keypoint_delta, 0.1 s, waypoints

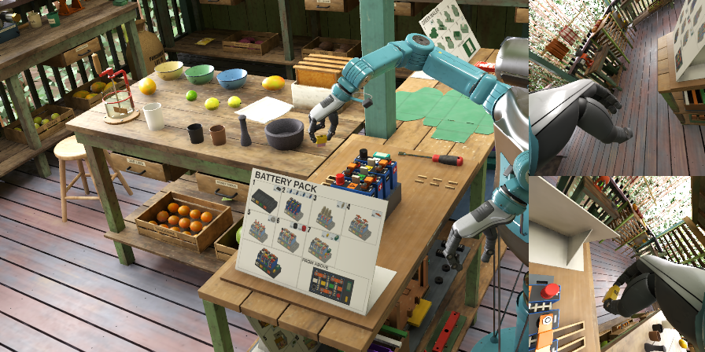R 61 891 1677, -11 99 13, -96 -8 -26, 15, tips 15 26 124, 15 69 125, 6 44 63. L 312 841 997, 0 100 0, 99 0 13, 43, tips 15 -18 125, 21 -76 126, 5 -76 126. Base. Camera 2036, -6 51 86, 99 12 0

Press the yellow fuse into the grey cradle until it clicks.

R497507452493498501521499521t501507499i501493499m500500500 L500501500495499499504499502t500500500i500500500 B500500500
